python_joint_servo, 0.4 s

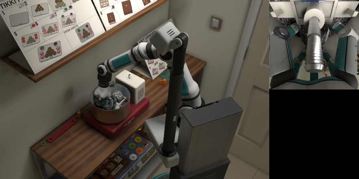R joints -45 18 111 19 50 -126, 369 396 1026, -14 21 -97, -92 34 21, 57, tips 0 -73 147, 70 -23 147, 11 11 150, 12 -17 93, -13 -6 149. Torso joints 701. Base. Camera -832 675 2286, 68 -28 -68, -37 -93 0
arm.servo_j([-0.782, 0.307, 1.940, 0.334, 0.871, -2.204])
arm.gripper.move(0.057)
arm.move_thumb(0.000, -0.073, 0.147)
arm.move_index(0.070, -0.023, 0.147)
arm.move_middle(0.011, 0.011, 0.150)
arm.move_ring(0.012, -0.017, 0.093)
arm.move_little(-0.013, -0.006, 0.149)
torso.move(0.701)
base.move(0.000, 0.000, 0.000)

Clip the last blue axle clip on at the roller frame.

arm.servo_j([-0.782, 0.298, 1.938, 0.334, 0.876, -2.193])
arm.gripper.move(0.042)
arm.move_thumb(0.000, -0.074, 0.147)
arm.move_index(0.071, -0.024, 0.147)
arm.move_middle(0.003, 0.005, 0.145)
arm.move_ring(0.012, -0.017, 0.094)
arm.move_little(-0.005, 0.000, 0.145)
